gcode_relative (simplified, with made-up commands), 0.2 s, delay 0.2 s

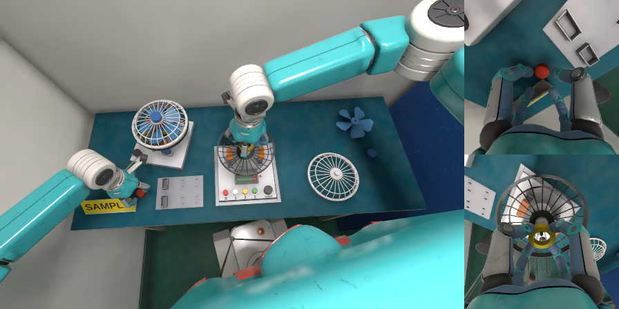R 396 -7 169, -1 0 -100, -46 -89 0, 34, tips 0 -23 122, 24 0 122, 0 24 122, -23 0 122. L 395 348 48, 0 1 -100, -23 -97 -1, 39, tips 0 26 123, 26 0 123, 0 -26 123, -27 0 123. Base. Camera 168 91 694, 37 -9 -93, -29 -96 -2

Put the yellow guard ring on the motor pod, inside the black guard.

T1 G91 G1 X-0.3 Y0.4 Z-8.3 A0.0 B0.0 C0.0 S18.9
T2 G91 G1 X0.0 Y0.0 Z0.0 A0.0 B0.0 C0.0 S39.5
